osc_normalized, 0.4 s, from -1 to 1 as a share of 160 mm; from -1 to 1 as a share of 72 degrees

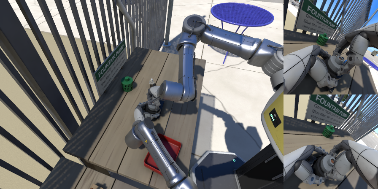R 598 -189 67, 0 0 -100, 42 -91 0, 51, tips 13 16 134, 26 83 135, 7 84 135, -11 44 69. L 602 -184 33, -66 -63 -41, -69 72 0, 70, tips 12 -8 134, 25 -96 138, 7 -93 135, -11 -47 61. Camera 604 348 729, 7 -67 -74, -100 -9 -1

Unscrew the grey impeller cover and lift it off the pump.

[0.003, -0.004, 0.003, 0.004, 0.001, 0.218, 0.31, 0.006, 0.039, -0.014, -0.003, -0.030, -0.007, -0.004, -0.031, -0.007, 0.000, 0.001, -0.030, 0.000, 0.000, 0.000, 0.000, 0.000, 0.000, -0.07, 0.000, 0.000, 0.000, 0.000, 0.000, 0.000, 0.000, 0.000, 0.000, 0.000, 0.000, 0.000]
